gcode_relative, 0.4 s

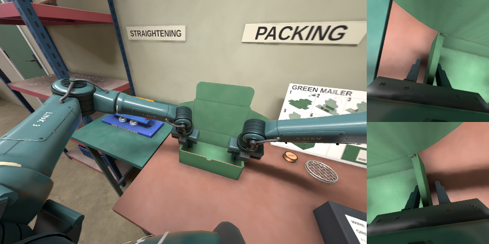R 503 -99 22, 32 -4 -94, -5 -100 3, 36. L 515 135 23, 34 2 -94, -4 -100 -3, 36. Base. Camera 112 26 452, 77 24 -58, 30 -95 0

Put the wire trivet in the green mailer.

T1 G91 G1 X-19.1 Y-3.3 Z82.2 A0.4 B0.6 C0.4 S36.1
T2 G91 G1 X-21.7 Y8.9 Z83.1 A-0.1 B0.9 C0.5 S36.3
